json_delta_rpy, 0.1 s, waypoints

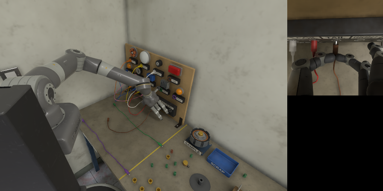R 503 -472 74, 30 -33 -90, -82 -57 -7, 0, tips 0 -12 158, 30 97 175, 0 10 161, -30 97 175. Base. Camera -367 -329 798, 82 -6 -58, -7 -100 0

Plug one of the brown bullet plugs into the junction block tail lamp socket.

{"arm": {"position": {"x": 2.0, "y": -2.2, "z": -0.3}, "rotation": {"roll": 0.3, "pitch": 0.3, "yaw": -0.1}, "thumb": {"thumb_x": 0.0, "thumb_y": 4.5, "thumb_z": -2.5}, "index": {"index_x": 0.0, "index_y": -1.0, "index_z": 0.0}, "middle": {"middle_x": 0.0, "middle_y": -9.0, "middle_z": -5.0}, "ring": {"ring_x": 0.0, "ring_y": -1.0, "ring_z": 0.5}}}
